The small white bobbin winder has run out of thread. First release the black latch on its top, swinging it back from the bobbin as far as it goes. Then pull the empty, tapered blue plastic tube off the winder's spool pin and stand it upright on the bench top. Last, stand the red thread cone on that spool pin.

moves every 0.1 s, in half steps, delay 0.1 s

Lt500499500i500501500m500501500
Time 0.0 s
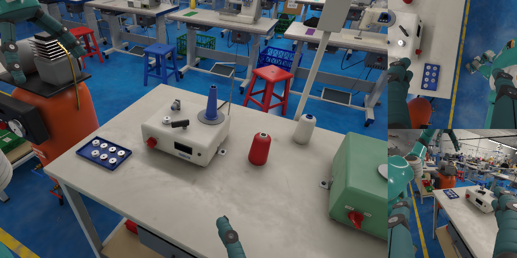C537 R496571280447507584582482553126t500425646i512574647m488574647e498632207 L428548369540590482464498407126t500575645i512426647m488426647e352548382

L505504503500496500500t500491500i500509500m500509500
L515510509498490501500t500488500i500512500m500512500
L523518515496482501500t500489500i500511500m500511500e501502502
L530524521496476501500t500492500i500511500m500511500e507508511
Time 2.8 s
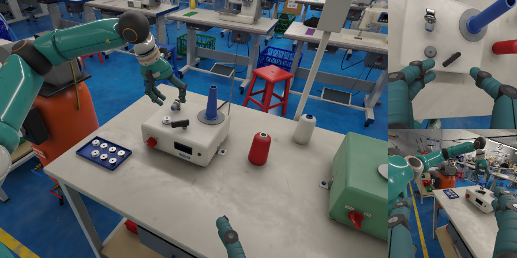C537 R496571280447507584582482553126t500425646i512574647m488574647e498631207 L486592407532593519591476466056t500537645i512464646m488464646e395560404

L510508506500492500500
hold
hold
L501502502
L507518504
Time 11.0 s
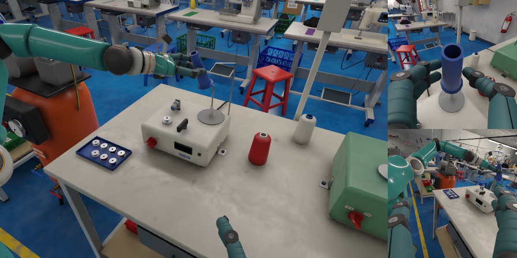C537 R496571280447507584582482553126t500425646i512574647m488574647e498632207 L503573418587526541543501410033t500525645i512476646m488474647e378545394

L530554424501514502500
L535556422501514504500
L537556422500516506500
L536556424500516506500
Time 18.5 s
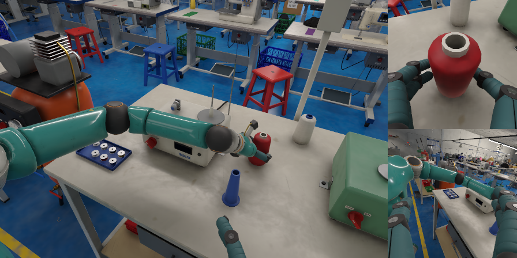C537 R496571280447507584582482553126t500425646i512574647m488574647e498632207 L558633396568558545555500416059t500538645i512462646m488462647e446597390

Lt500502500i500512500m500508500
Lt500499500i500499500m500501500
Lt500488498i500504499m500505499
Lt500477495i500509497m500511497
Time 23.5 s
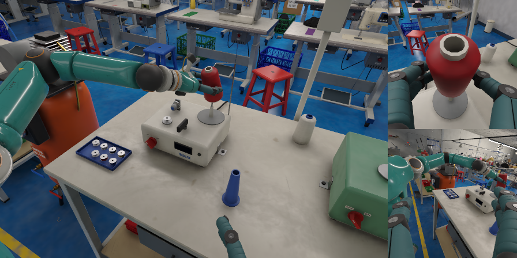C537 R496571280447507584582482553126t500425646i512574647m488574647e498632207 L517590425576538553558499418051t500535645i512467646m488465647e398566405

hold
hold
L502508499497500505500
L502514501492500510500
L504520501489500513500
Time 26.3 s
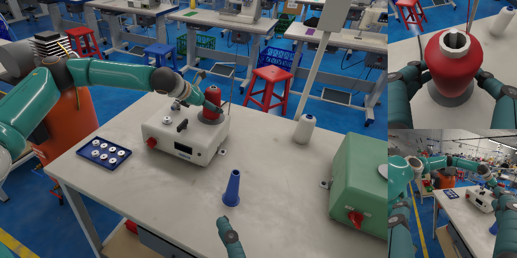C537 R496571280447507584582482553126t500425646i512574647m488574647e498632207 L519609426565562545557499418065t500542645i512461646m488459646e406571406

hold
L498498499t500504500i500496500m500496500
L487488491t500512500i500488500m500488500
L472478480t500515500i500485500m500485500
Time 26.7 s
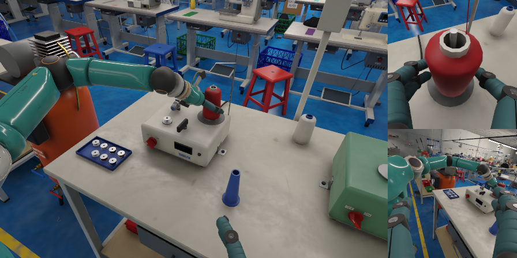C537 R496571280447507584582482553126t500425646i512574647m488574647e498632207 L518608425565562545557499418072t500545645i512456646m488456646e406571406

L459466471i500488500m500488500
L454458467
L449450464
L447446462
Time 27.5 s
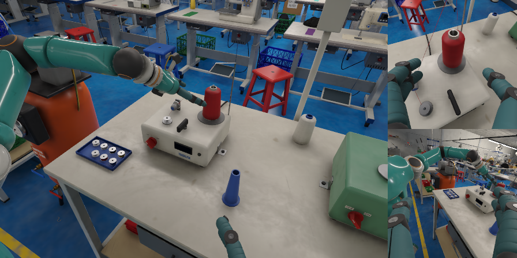C537 R496571280447507584582482553126t500425646i512574647m488574647e498632207 L499591412565561545558500418099t500559645i512442646m488442647e389556402

L492490494
hold
L500500500
hold
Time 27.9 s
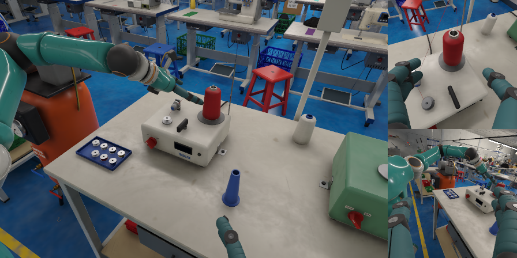C537 R496571280447507584582482553126t500425646i512574647m488574647e498632207 L497589411565562545558500418099t500559645i512442646m488442647e386555401

hold
hold
hold
hold
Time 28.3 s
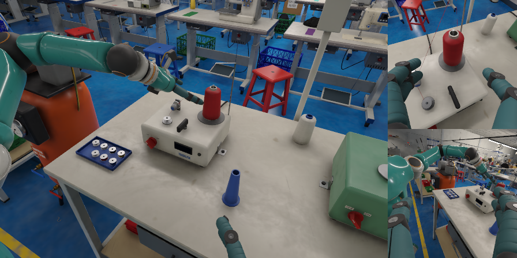C537 R496571280447507584582482553126t500425646i512574647m488574647e498632207 L497589411565562545558500418099t500559645i512442646m488442647e386554401

hold
hold
hold
hold
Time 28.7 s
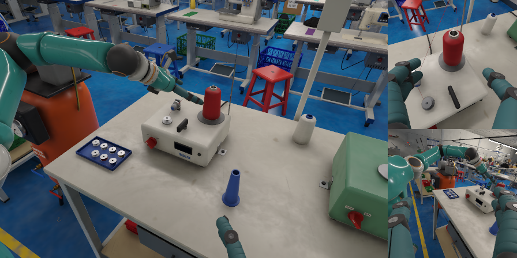C537 R496571280447507584582482553126t500425646i512574647m488574647e498632207 L497589411565562545558500418099t500559645i512442646m488442647e386554401

done
